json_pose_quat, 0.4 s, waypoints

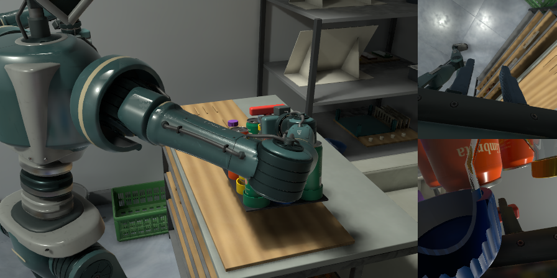R 490 -265 290, 57 78 -27, -81 59 0, 36. L 357 429 335, 0 0 -100, 97 -24 0, 41. Base. Camera -385 -810 763, 67 58 -46, 65 -76 -2
{"right": {"position": [0.490, -0.265, 0.290], "rotation": [0.539, -0.361, 0.710, 0.273], "gripper": 0.036}, "left": {"position": [0.357, 0.429, 0.335], "rotation": [0.001, -0.787, -0.617, 0.000], "gripper": 0.041}, "base": [0.000, 0.000, 0.000]}

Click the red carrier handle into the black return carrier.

{"right": {"position": [0.512, -0.231, 0.274], "rotation": [0.542, -0.360, 0.708, 0.274]}}
